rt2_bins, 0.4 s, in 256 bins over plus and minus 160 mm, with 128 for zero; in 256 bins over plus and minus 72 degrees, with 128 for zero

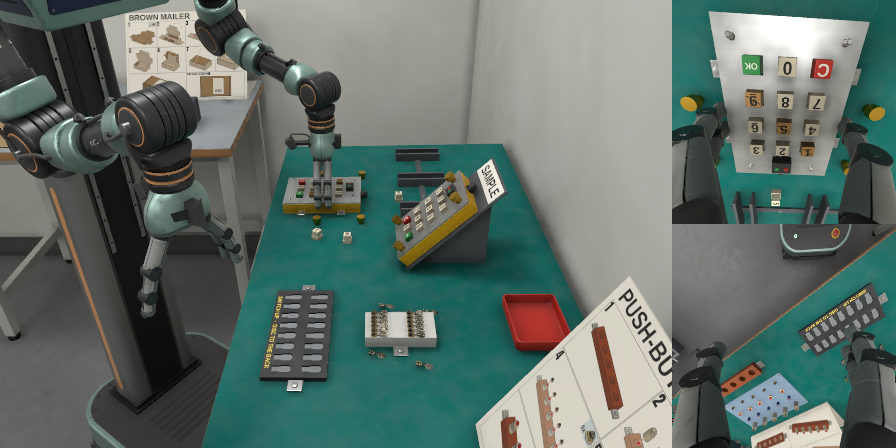R 475 -204 202, 0 0 -100, 0 100 0, 126, tips 0 -75 146, 12 74 147, -12 74 147. L 275 334 33, 0 0 -100, -57 82 0, 119, tips 0 68 147, 12 -68 147, -12 -68 147. Base. Camera 1030 -571 679, -53 66 -54, 80 61 -4

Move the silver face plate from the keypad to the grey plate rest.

0 128 128 128 128 128 128 0 128 128 128 128 128 128 128 128 128 128 128 131 128 128 128 45 128 128 128 128 129 128 128 129 128 128 128 128
